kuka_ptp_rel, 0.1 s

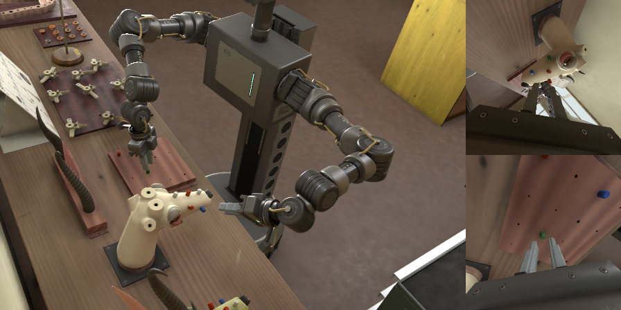R joints 109 -1 -117 82 -55 29 58, 534 21 69, -10 18 -98, -87 -49 0, 23. L joints 120 69 -117 81 -45 57 -2, 564 419 241, 26 -82 -51, 61 -27 74, 19. Torso joints 648. Base. Camera 1166 901 1162, -56 -46 -68, -72 68 13

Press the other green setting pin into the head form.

R: PTP_REL {A1 -0.52, A2 -0.08, A3 -0.21, A4 -0.10, A5 0.21, A6 -0.40, A7 -0.33}
L: PTP_REL {A1 0.04, A2 0.05, A3 0.01, A4 0.07, A5 -0.02, A6 -0.03, A7 0.01}
